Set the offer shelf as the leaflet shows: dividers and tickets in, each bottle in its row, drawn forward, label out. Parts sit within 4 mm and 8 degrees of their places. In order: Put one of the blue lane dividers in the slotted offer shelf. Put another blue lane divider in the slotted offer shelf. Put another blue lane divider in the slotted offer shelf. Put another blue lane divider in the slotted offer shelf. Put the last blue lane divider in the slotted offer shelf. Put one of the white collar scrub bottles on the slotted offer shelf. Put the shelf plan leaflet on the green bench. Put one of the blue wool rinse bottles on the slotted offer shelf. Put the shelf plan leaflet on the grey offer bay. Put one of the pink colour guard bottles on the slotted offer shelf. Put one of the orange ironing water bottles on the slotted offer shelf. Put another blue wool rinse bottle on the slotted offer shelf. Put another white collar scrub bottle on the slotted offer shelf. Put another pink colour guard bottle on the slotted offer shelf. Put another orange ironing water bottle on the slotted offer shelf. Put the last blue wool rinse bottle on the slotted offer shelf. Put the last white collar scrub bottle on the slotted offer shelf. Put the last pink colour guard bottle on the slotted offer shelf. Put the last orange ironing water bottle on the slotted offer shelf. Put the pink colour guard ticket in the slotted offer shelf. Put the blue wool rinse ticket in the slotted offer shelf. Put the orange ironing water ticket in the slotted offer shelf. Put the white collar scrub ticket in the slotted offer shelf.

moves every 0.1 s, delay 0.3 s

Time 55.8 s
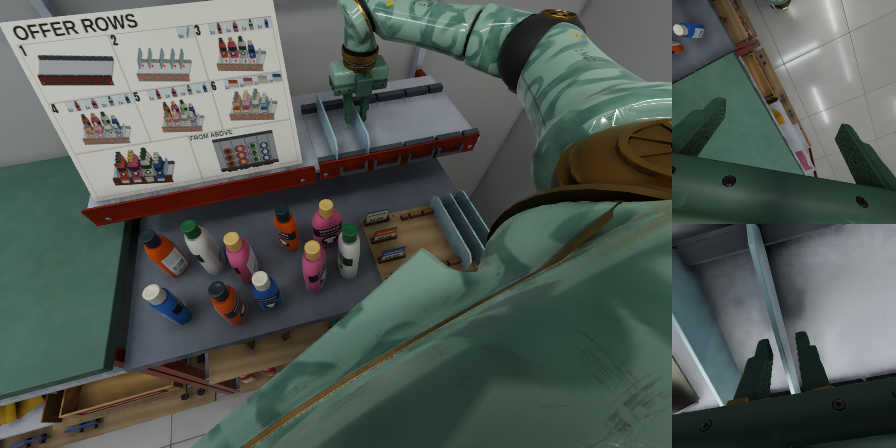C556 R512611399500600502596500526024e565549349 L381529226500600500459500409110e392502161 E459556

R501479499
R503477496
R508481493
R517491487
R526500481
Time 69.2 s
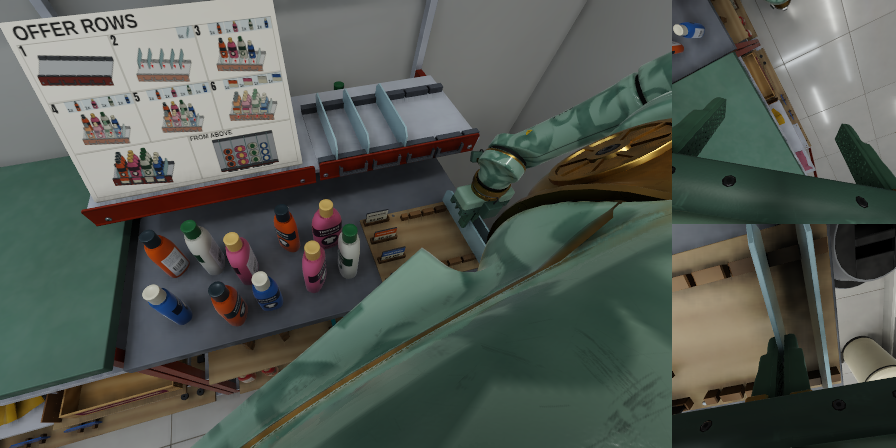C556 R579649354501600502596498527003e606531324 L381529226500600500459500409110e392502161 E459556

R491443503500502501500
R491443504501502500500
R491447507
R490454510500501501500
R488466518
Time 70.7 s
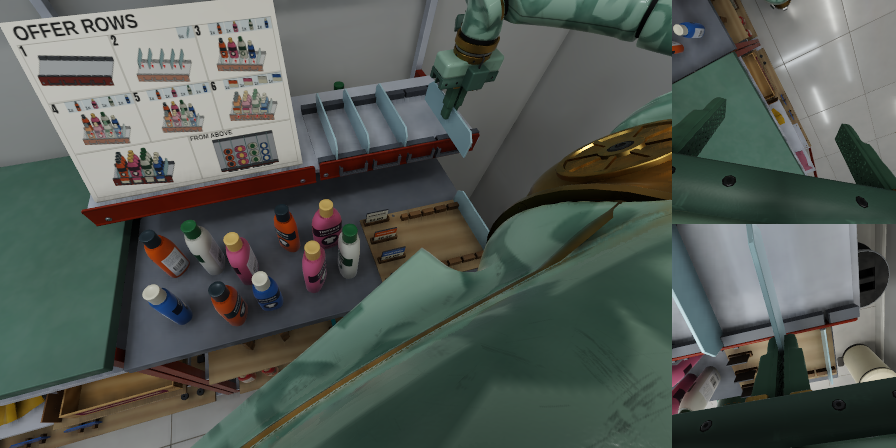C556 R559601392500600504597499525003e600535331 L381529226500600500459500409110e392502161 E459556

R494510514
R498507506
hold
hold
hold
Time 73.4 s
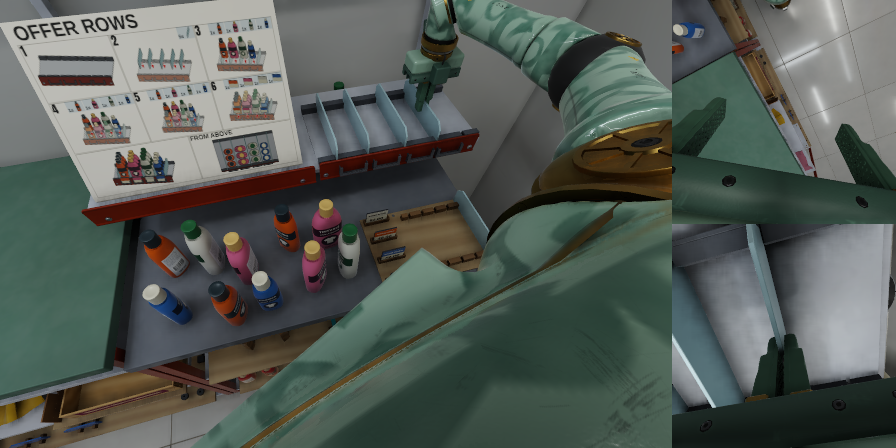C556 R551611409501600501597499526008e581552343 L381530227500600500459500409110e392502161 E459556

R501482499
R502476498
R506478495
R514486488
R524495479
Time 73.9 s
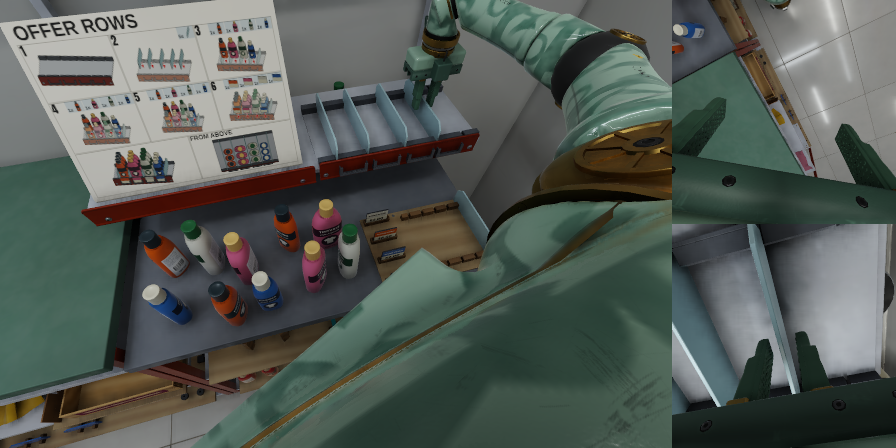C556 R551608409501600501597499526024e582551342 L381529226500600500459500409110e392502161 E459556

R531504469
R533512459
R531520453499500500500
R527528453499500500500e522462475
R525535455
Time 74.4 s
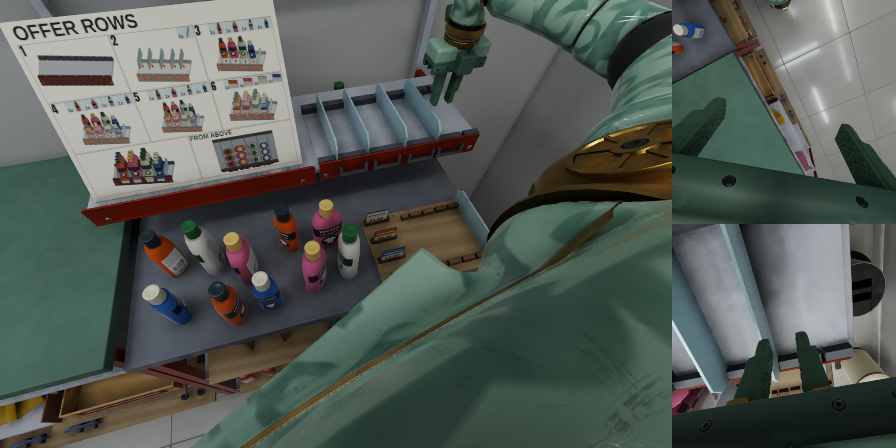C556 R561603400501600502597498526024e595542335 L381529226500600500459500409110e392502161 E459556

R525539457
R524540459
R523542459
R521541462
R520537466500501500500
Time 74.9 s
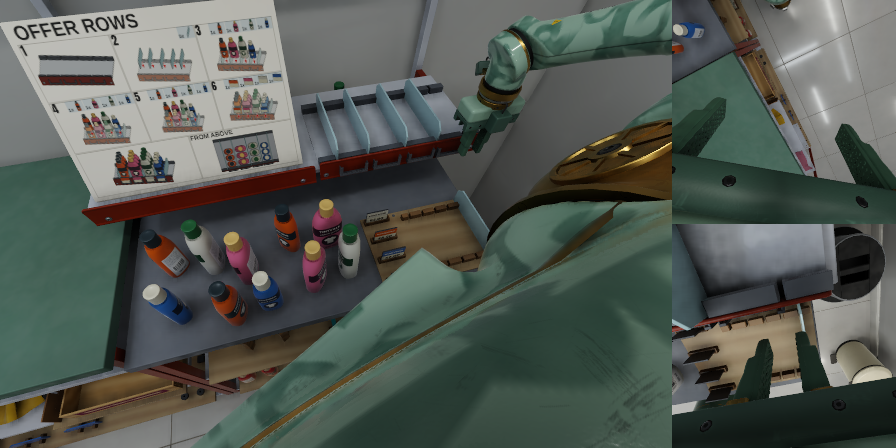C556 R576619376501600501596498527024e606524323 L381529226500600500459500409110e392502161 E459556

R515531475
R509524485
R504515493
R502506498
hold
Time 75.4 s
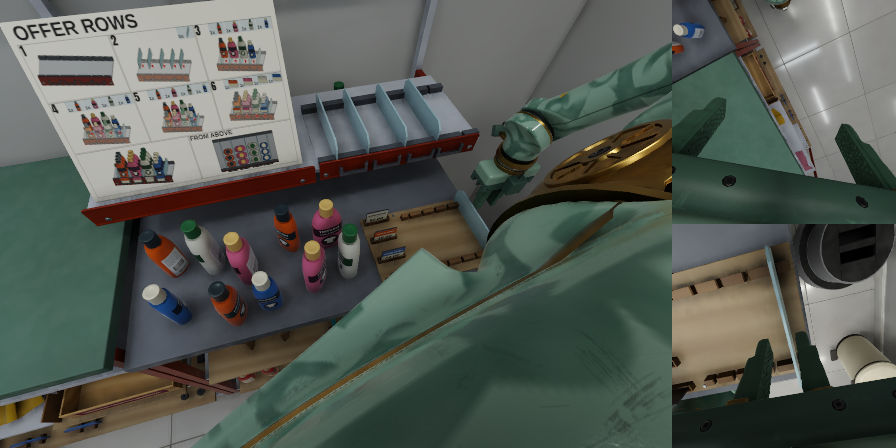C556 R587640357501600501597499526024e607524322 L381529226500600500459500409110e392502161 E459556

hold
R500511500500499500500
R500522501
R500524501
R500521501
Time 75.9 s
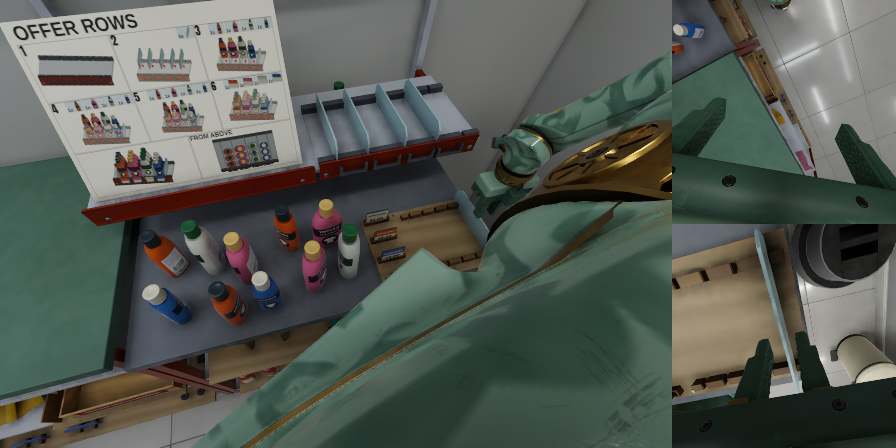C556 R588645356501600501596499526024e606528324 L381529226500600500459500409110e392502161 E459556

R500512500
hold
hold
R500499500500500500476
hold
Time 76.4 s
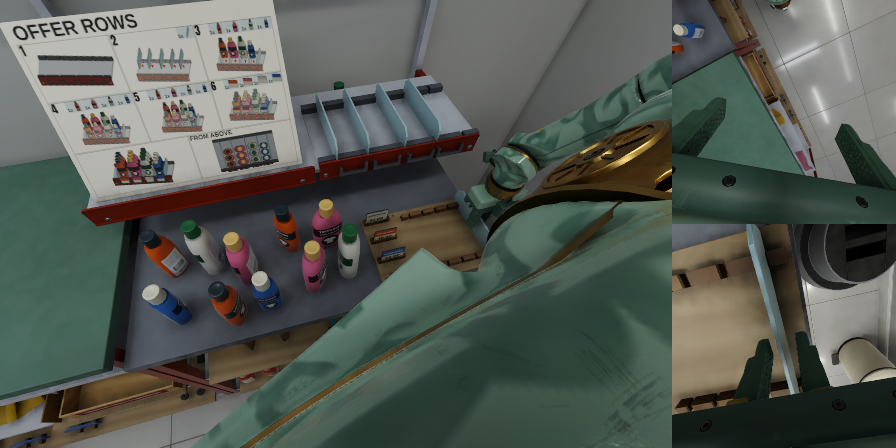C556 R588655356501600501596499527024e604535326 L381529226500600500459500409110e392502161 E459556

hold
R501500500
hold
hold
R500491500
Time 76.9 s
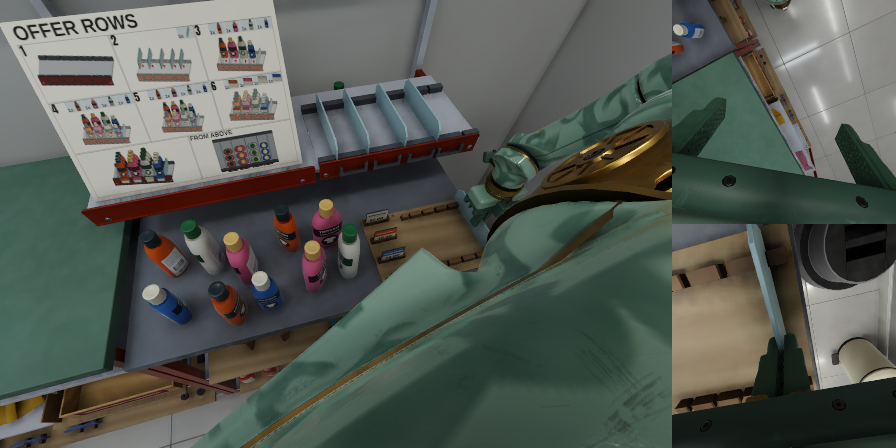C556 R587655356501600501596499527003e604535326 L381529226500600500459500409110e392502161 E459556

R500481500
R499472500
R499465501
R497456503500500500500
R495447505e508467480
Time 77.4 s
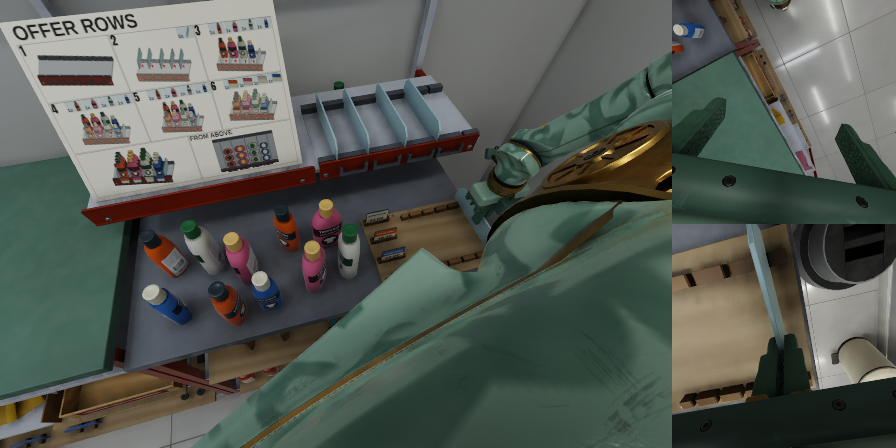C556 R587651356501600501596499527003e605532325 L381529226500600500459500409110e392502161 E459556

R495442506501500501500
R495442506
R495448507
R494454510500500501500
R492466518
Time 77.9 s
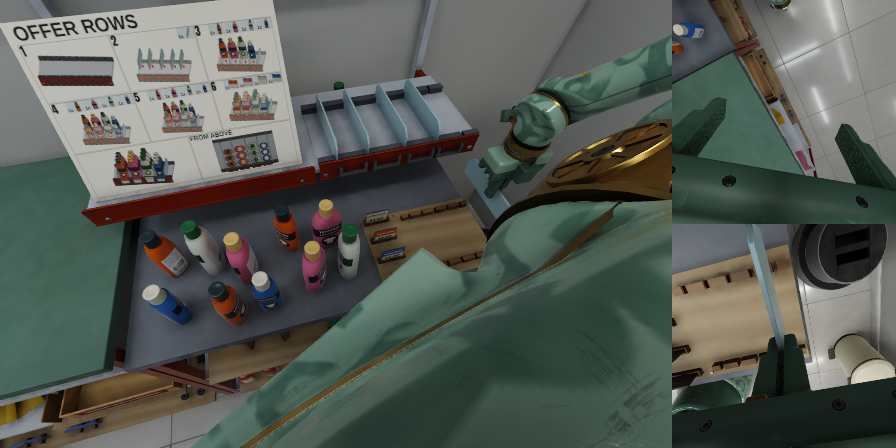C556 R586626358501600503596498527003e609515316 L381530227500600500460500409110e392502161 E459556

R490477527500500500500
R487486539
R484491549501500500500
R483495555e490536532
R482497558502499500500e488548533
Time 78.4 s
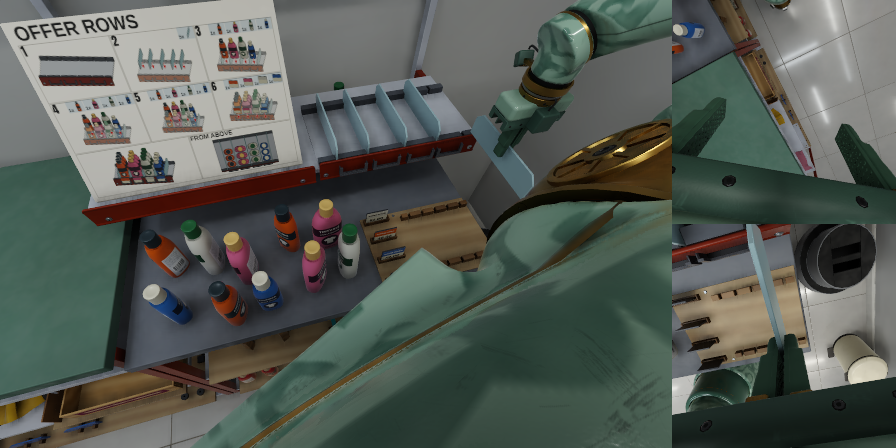C556 R582603369501600503596499526003e607508315 L381530227500600500459500409110e392502161 E459556

R482498556
R485499553502500500500
R488502547502501500500e469568526
R489504539
R490505527
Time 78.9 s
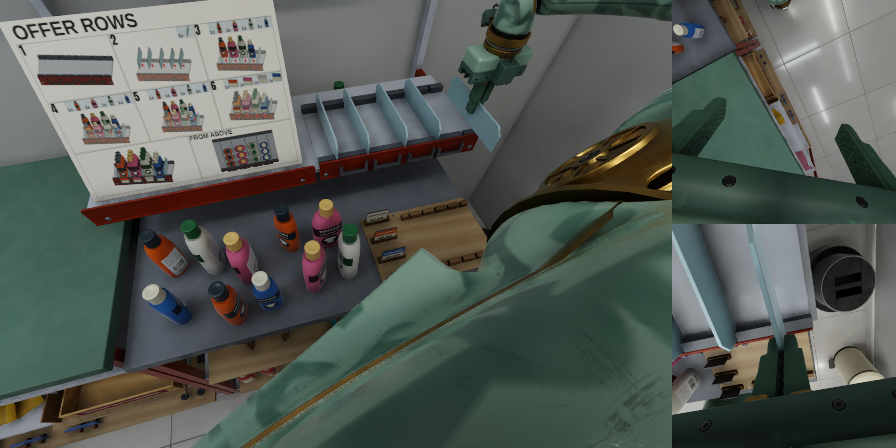C556 R573600395500600504596499527003e602528328 L382529226500600500459500409110e392502161 E459556

R494509515
R498507507
hold
R501500501
hold
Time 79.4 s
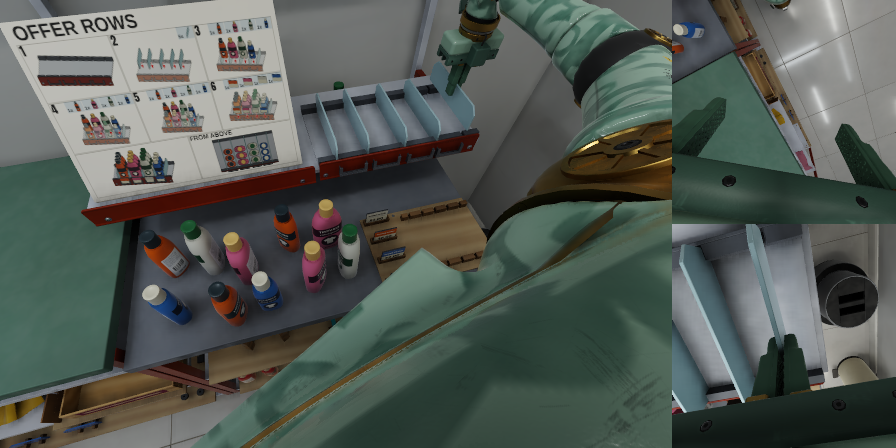C556 R568603413500600504597499526003e586550340 L381530226500600500459500409110e392502161 E459556

hold
R500500499
R500502499
R500503500
R500503500
R500503499
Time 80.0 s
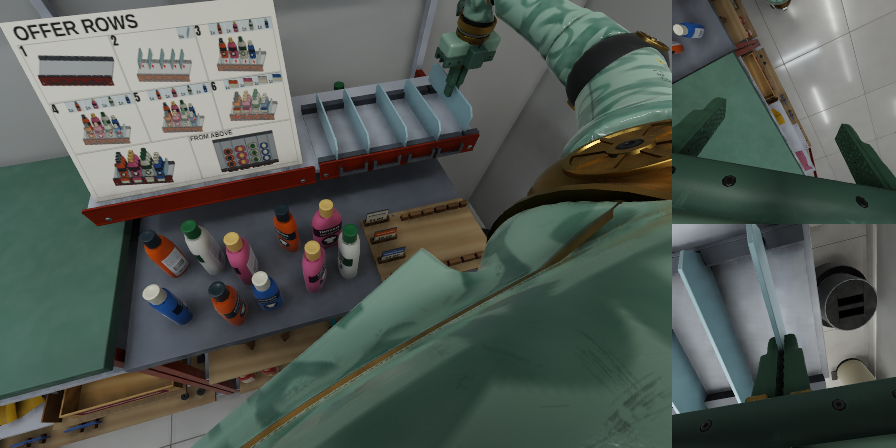C556 R568605413500600505596498526003e586551340 L381530227500600500459500409110e392502161 E459556

R500504499
R500505499
R501505498
R500505499499500500500
R500505500498500499500
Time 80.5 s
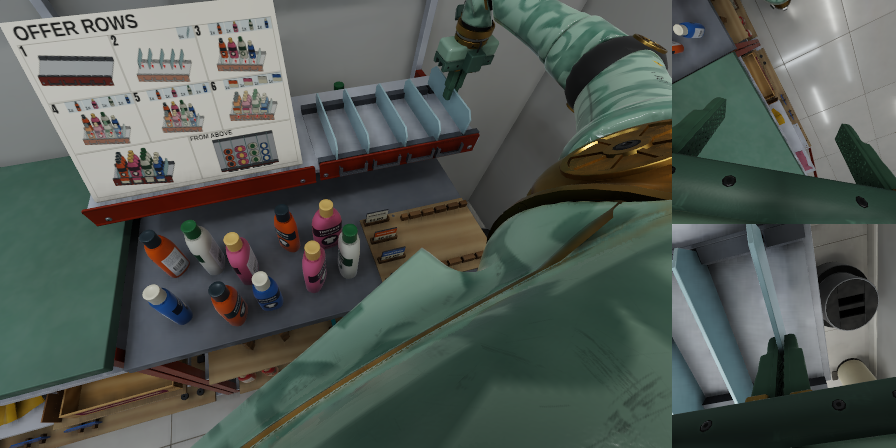C556 R567606413500600505597499526003e586552340 L381530227500600500459500409110e392502161 E459556

R500505500
R500505501499500499500
R500505501498500500500
R500504500498500500500
R500503500
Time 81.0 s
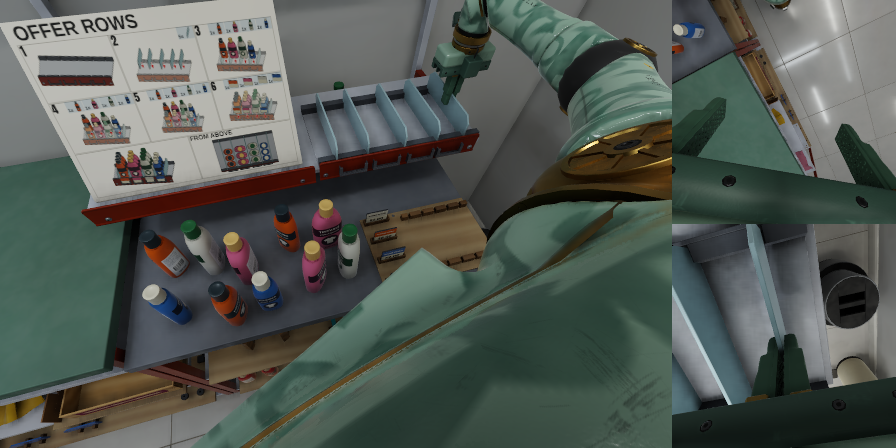C556 R567610413501600503596498526003e584553341 L381530226500600500459500409110e392502161 E459556

hold
hold
hold
R500500500
hold
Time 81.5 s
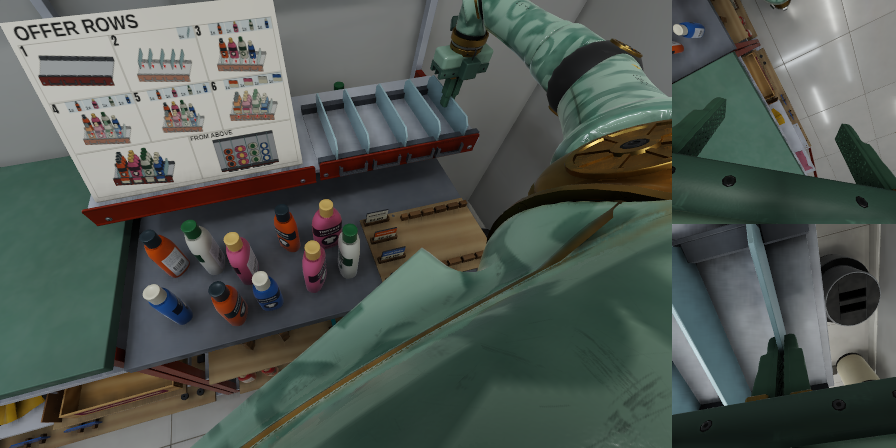C556 R567611413501600501596499526003e582554342 L381530227500600500459500409110e392502161 E459556

hold
hold
R501500500500500500521
hold
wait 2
R499496500
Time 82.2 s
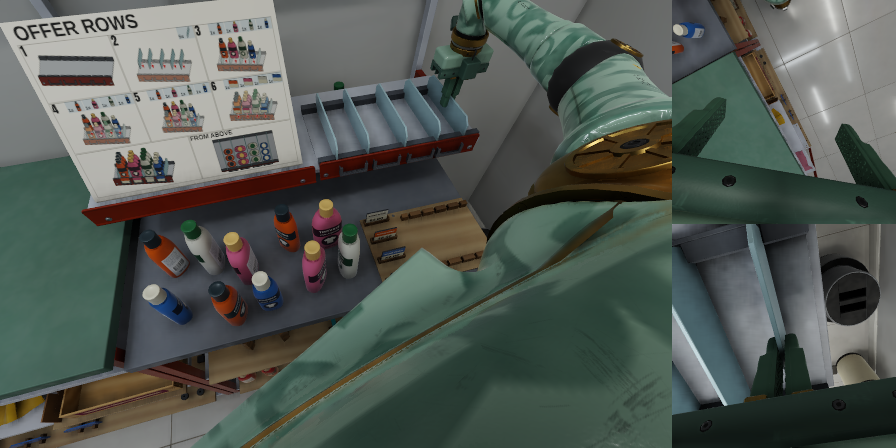C556 R568611413501600501597499526020e582554342 L381530227500600500459500409110e392502161 E459556

R499486500
R499476501501500500500
R494473504504500502500
R485474510509500506500
R474473520514501510500
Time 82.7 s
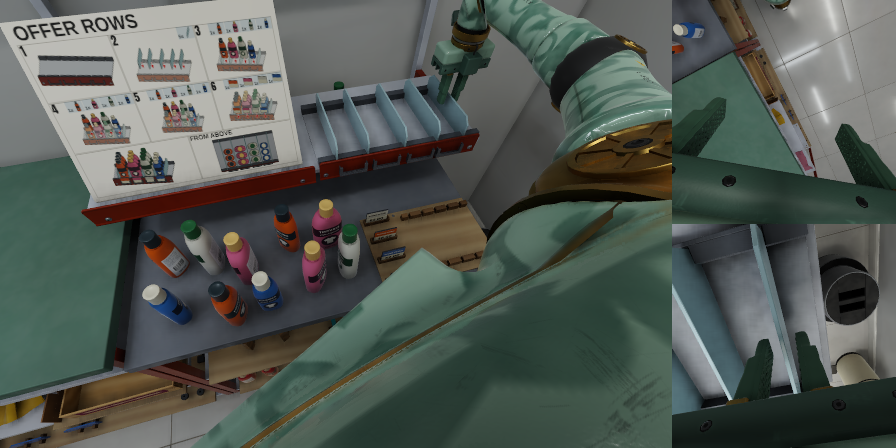C556 R567606413501600501597498526024e583551342 L381530226500600500459500409110e392502161 E459556

R465471528519502512500
R457468534523502514500
R455467535523502516500
R458468533522502515500e489515502
R464472529520501513500
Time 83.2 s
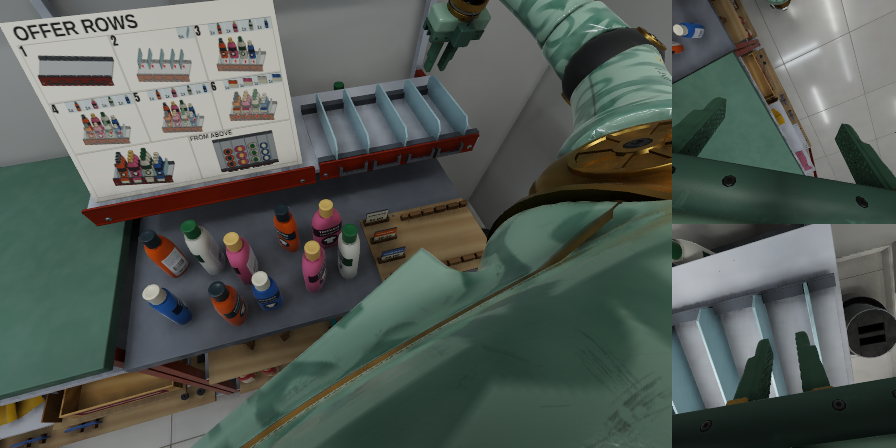C556 R552590425484594530596508525024e584551341 L381530227500600500459500409110e392502161 E459556

R474479521515501510500
R483485514510500507500
R492493506505500503500
hold
R500500500
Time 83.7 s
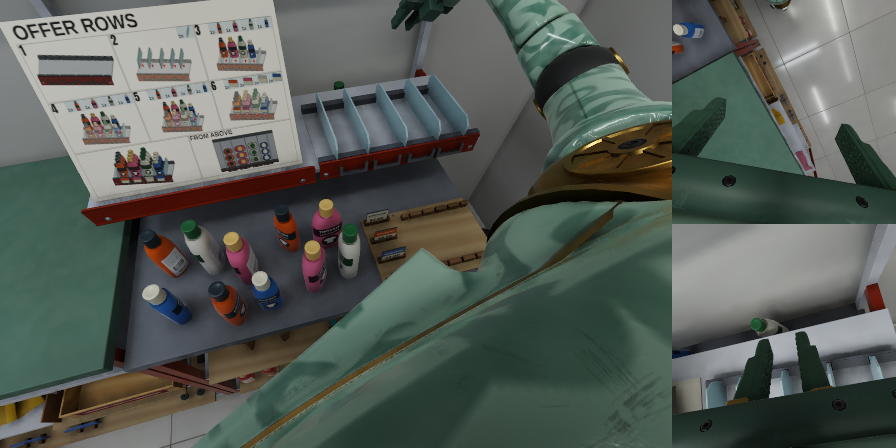C556 R535577439467576556594520528024e578556343 L381529226500600500459500409110e392502161 E459556

hold
R503502500500501500500
R512507499499504497500
R522513498497508494500
R533520498496512492500
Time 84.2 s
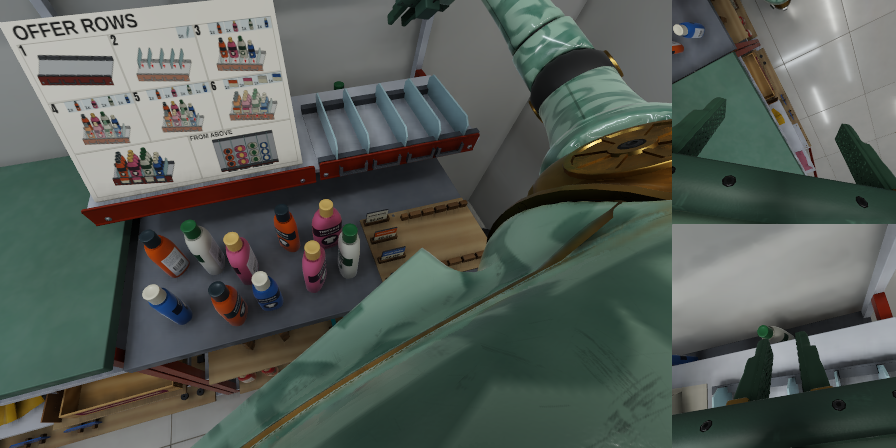C556 R534577439467575558594521528024e578556343 L381529226500600500459500409110e392502161 E459556

R540525498497515490520e514495494
R542525498498515490500e513495494
R539523497498514490500e511494495
R529518497499511492500e508494497
R519511498500508495500e505497498
